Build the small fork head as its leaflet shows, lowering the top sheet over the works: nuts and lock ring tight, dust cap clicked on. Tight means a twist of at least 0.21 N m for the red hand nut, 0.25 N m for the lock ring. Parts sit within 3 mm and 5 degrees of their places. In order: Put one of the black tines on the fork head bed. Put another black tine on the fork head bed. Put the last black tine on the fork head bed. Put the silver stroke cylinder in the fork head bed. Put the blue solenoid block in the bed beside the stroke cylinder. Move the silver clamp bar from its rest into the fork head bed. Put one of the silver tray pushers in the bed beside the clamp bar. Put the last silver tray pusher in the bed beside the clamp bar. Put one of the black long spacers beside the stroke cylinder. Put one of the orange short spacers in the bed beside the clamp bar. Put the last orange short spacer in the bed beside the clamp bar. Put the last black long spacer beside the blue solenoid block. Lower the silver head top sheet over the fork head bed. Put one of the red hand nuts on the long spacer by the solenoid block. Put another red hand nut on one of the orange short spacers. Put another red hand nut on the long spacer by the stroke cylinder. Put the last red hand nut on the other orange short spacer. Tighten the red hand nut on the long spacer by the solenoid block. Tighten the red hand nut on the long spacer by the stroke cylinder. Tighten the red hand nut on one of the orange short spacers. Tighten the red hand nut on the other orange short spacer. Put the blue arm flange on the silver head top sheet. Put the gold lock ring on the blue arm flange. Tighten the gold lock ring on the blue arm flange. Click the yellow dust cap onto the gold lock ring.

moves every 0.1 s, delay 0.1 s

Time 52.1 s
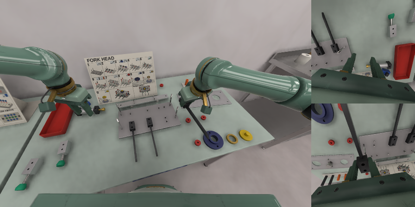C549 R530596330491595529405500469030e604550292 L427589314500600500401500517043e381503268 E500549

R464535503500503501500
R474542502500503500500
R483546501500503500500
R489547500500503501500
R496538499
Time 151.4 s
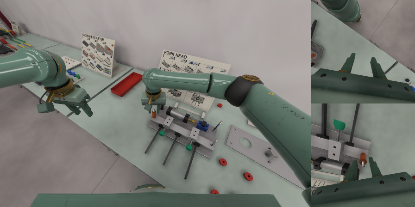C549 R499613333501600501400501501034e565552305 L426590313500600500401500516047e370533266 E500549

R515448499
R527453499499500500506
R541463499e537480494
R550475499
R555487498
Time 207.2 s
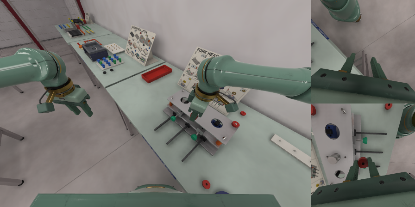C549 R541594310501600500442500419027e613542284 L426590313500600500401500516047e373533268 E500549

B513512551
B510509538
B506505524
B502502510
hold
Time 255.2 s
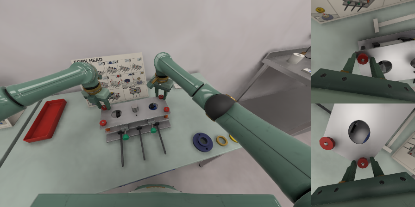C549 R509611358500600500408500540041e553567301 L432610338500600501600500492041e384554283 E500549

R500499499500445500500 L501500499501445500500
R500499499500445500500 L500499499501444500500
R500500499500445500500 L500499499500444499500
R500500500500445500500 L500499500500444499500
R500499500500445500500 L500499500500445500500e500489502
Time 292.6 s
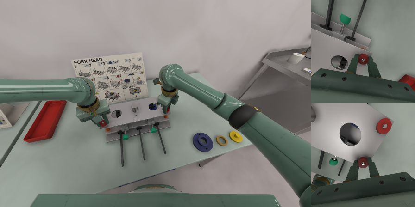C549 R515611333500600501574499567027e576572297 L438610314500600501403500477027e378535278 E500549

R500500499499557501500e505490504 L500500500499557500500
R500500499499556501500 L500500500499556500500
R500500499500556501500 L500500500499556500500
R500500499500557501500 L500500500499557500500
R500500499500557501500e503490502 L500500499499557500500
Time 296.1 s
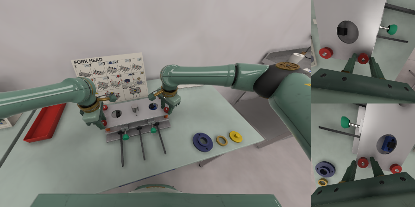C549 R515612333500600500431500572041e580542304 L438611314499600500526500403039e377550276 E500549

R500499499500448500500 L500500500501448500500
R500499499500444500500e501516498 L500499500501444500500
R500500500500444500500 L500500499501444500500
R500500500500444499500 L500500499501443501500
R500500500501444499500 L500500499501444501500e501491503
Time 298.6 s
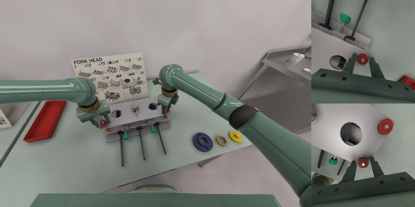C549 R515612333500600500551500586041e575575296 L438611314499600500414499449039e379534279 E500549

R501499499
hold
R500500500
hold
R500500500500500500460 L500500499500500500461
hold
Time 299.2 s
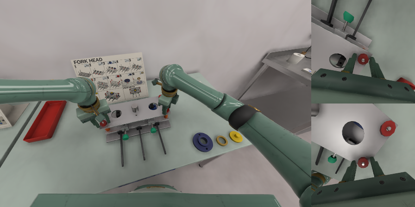C549 R515612333500600500550500586041e575575296 L438611314499600500414499448039e379534279 E500549

R500499499
hold
R500499499500507500500 L500499499500507500500
R500499499500519500500 L500499499499519500500
R500499499500532500500 L500499499499534500500
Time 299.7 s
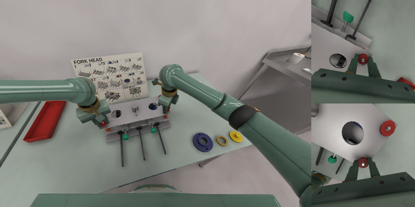C549 R515612333500600500557500582029e575574297 L438611314499600501412499453027e378535279 E500549

R500499499500544500500e503492503 L500499500499547500500
R500499499500550500500 L500500500499552500500
R500499499500552500500 L500500499499554500500
R500499499500552500500 L500500499499554500500e500503500
R500499499500552500500 L500500500499554500500
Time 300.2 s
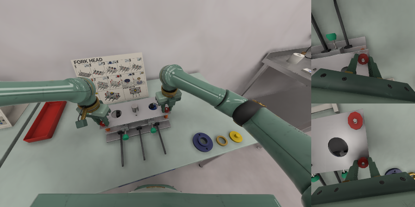C549 R515612333500600500599500512029e578568299 L438611314500600500406500535028e378537278 E500549

R500499499500551500500 L500500500500553500500
R500499499500552500500e503491503 L500500499500553500500
R500499499500553500500 L499500499499554500500
R500499500500553501500 L500499499499553500500
R500499500500553501500 L501500500500554500500
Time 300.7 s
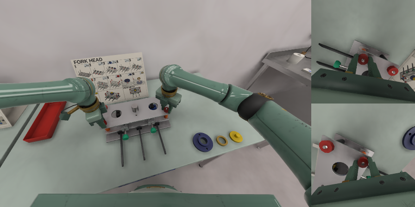C549 R515612333500600500575500434029e579564300 L438611314500600500466500594029e377540277 E500549

R500499500499553501500 L501500500500554500500
R500499500499553500500 L500500499499554500500
R501499500500554500500e502490502 L499500499499553500500
R501499499500549500500 L500500499499548500500
R500499499500542500500 L500500499499541500500
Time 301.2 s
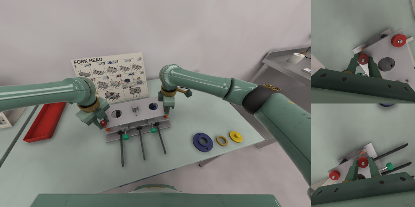C549 R516612333500600500481500402030e580557302 L438611314499600500564500577030e377543277 E500549

R500499499500528500500 L500500499500528500500
R500499500500513500500 L500500499500513500500
hold
hold
R500499499500516500500 L500500499499514500500
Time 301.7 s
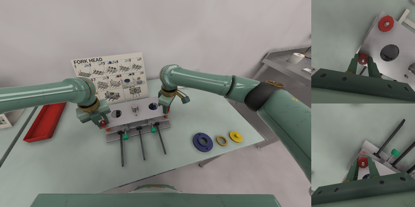C549 R515612333500600500450500413027e580555302 L438611314499600501586500551027e377544276 E500549

R500499499500532500500 L500500499499530500500
R500499499500546500500 L500499499499545500500e500501500
R500499499500553501500 L500499499500553500500
R500499500500549501500 L500499499500550500500
R500499500500539500500 L500500500499540501500
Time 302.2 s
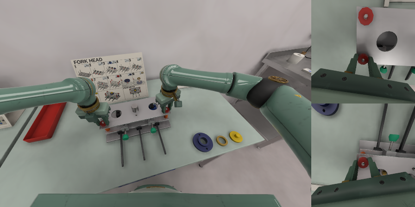C549 R515612333500600500411500455029e581551303 L438611314500600500600500498030e377545276 E500549

R500499500500523500500 L500500500499524501500
R500499499500510500500 L500500499500509500500
hold
hold
R500499499500501500515 L499500499500501500515
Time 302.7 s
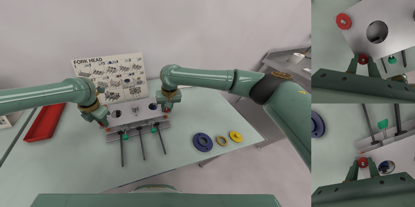C549 R515612333500600500401500489028e580549303 L438611314499600500592501462027e377547276 E500549

R500499499500501500513 L499500499500501500513
hold
hold
R500498500 L501497500
R502486499 L501484500
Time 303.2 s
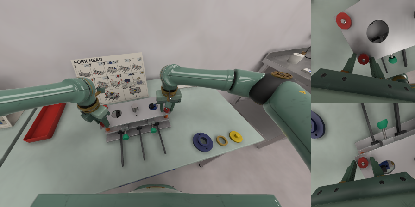C549 R515612333500600500400500490041e581548303 L438611314499600500592501461040e377547276 E500549

R506475496e508487499 L500473500500498500500
R519473486e523486494 L498476499500485500500
R533480476500498500531 L498486499500472500500
R542488471 L499492499500465500500
R545494470500498499500 L498493500500463501500
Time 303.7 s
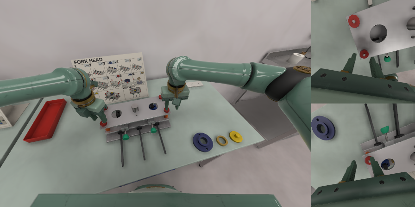C549 R525601326499600501401499489065e595542298 L437601314500600500599500487040e376541275 E500549

R545497470499497499500 L497493500500463501500
R545500469499497499500 L496493499500463500500
R545506469499497499500 L496494499500463500500
R543512470 L496494499501463500500
R540522472499498500500 L496494499500463500500e499490497
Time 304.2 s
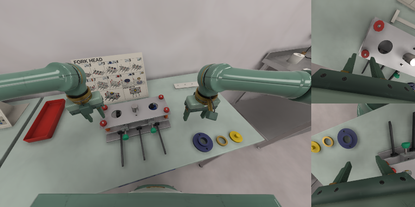C549 R548602310500600501401500484072e617542282 L435598314500600500585500553040e375537274 E500549

R535532476499497500500 L495494500500463500500e500489498
R525540482499497499500 L495494500500463501500
R517544488499498499500 L494495500500463501500
R509536494 L494495500500464500500
R504526497501499500500 L495495499501464500500
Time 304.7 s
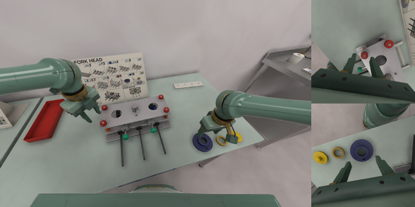C549 R562621300500600499402500480072e625552269 L433595314500600500532500595040e374533272 E500549

R501514498 L495494499501463500500
R500504499 L495495500500463500500
R499499500500500500500 L495495500500463500500
L494495500500464500500
L494495499500463500500
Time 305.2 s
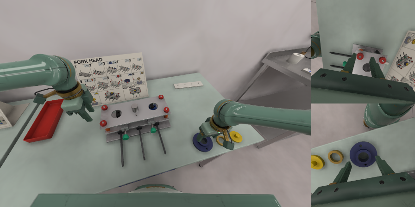C549 R563626300500600500402500479072e625554269 L430593314500600500465500594040e372530269 E500549

L494495499500463501500
L494496499500463501500
L494495500500463500500e499492495
L495496500500464500500
L495496500500467500500
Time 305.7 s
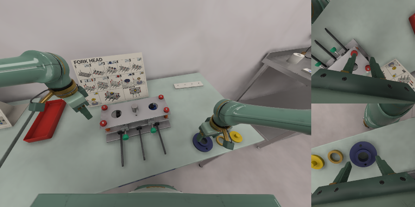C549 R562625300500600500402500479072e625554269 L427590314500600500414500551040e371527267 E500549

L496496499500473500500
L497497499500480500500
L498499500500489501500
L499499500
hold
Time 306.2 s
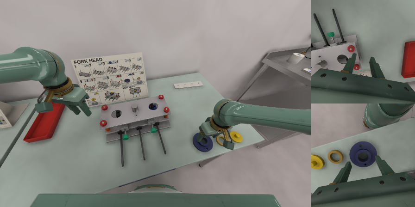C549 R563625300500600500402500480072e625554269 L425589314500600500401500515040e371526266 E500549

hold
R500508499
R500516499
R500519499
R500517499
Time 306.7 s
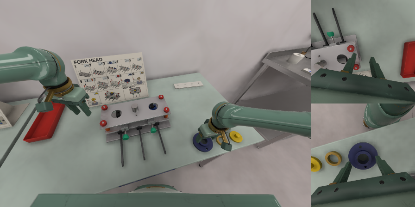C549 R562631300500600500402500480072e624556269 L425589313500600500401500516040e371526266 E500549

R500514499
R500509500
R500505500
hold
hold
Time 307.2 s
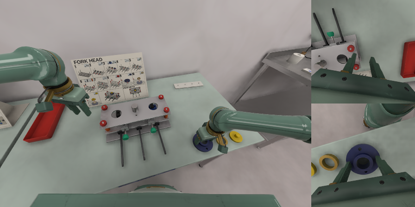C549 R563635300500600500402500480072e624559269 L425589313500600500401500516040e371526266 E500549

R500499499500500500460
R500499499500500500460
R500499500500500500460
R500499500500500500490
R500497500500500500490
R500488500500500500490
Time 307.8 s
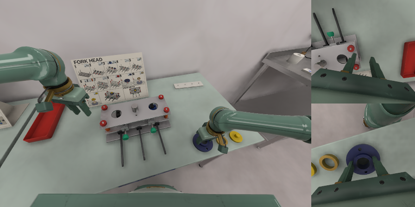C549 R563635300500600500402500480054e624559269 L425589313500600500401500516040e371526266 E500549

R500477500
R500473500
R500474499
R500484499
R500494500
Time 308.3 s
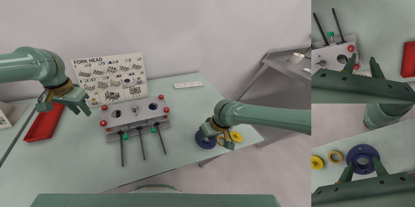C549 R562624299500600500402500480054e625553269 L425589313500600500401500516040e371526266 E500549

hold
hold
R499486500 L491500496
R497471501 L482500492
R491459502500499500500 L473500488
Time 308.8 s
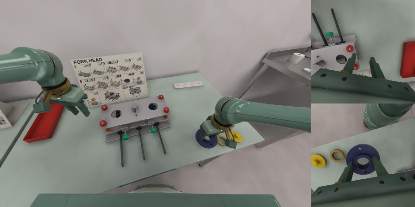C549 R562618300500600500402500479054e625551269 L421589312500600500401500516040e369527262 E500549

R484454505 L470500487500500499500
R474457509 L474500490
R465464513500499500500 L481500493
R458475516 L491500496
R454484518
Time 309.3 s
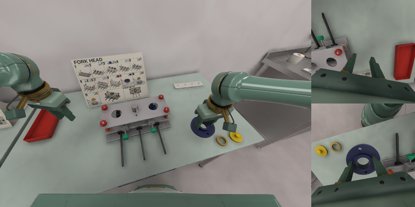C549 R547599306500600500402500478054e616541283 L410589308501600500401501516040e364532251 E500549

R451491518
R450495519501499501500 L500499500
R450498519
R450499518
R450499518e452504520 L500500499
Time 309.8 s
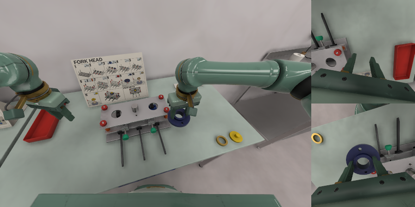C549 R524597315500600500403500477054e596538298 L410589308500600500401500516040e364532251 E500549

R451499519500499501500
R451499519
R451499518
R451499518
R451499518501499501500
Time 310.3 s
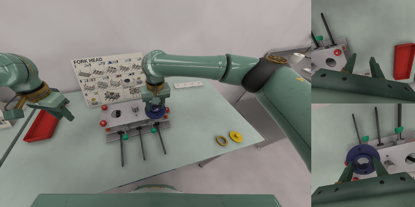C549 R495597326500600499403500476054e564539306 L410589308500600500401500516040e364532251 E500549

R452499518
R455499518
R465499514
R475499509
R488499505
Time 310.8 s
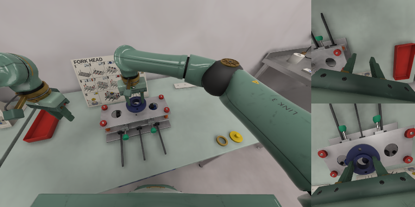C549 R475597334500600499403500476054e540540304 L410589308500600500401500516040e365532251 E500549

hold
hold
hold
hold
hold
R500503500500499500500
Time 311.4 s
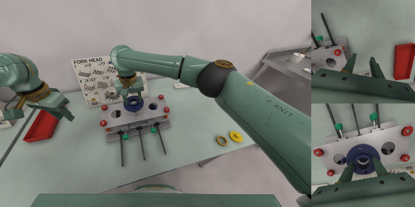C549 R474597335499600500403499476054e539541304 L410589308501600500401501516040e364532251 E500549

R500507501
R500508501
R500507500
R500507500
R500507500
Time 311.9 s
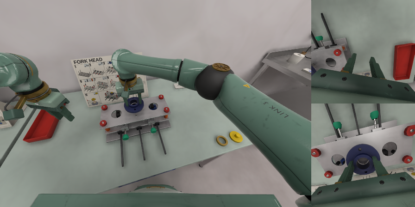C549 R473601335499600500403499475054e538543303 L410589308501600500401501516040e364532251 E500549

R500509499
R500510499
R500511500
R500511500
R500510499
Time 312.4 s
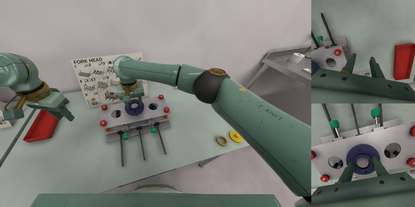C549 R473606336500600500403500475054e538546303 L410589308501600500401500516040e364532251 E500549

R500508499
R500504499
R500501499
hold
hold
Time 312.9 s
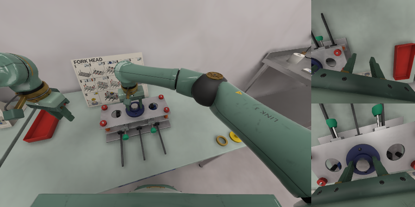C549 R473609336500600500403500475054e537548303 L410589308501600500401500516040e364532251 E500549

R500501499500500501514
R500501499500500501513
hold
hold
R500493500
R501478500
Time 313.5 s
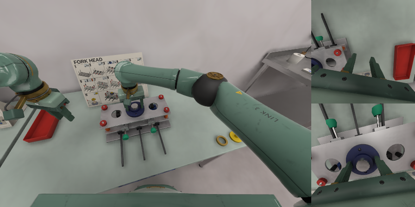C549 R473609335500600500403500475067e538548303 L410589308501600500401500516040e364532251 E500549

R509465498
R521459493
R535464490
R547475487
R554487485499500499506
